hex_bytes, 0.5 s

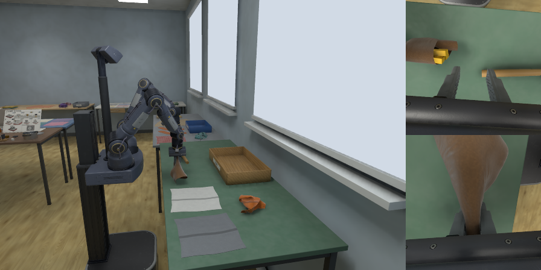R -170 601 1545, -3 99 15, -98 0 -18, 16. L -198 496 1720, 0 100 0, -17 0 98, 41. Base. Camera 688, 0 25 97, 100 0 0

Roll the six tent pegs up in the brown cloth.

800800800800800800EB28018058AD8B0774A4891F800800800
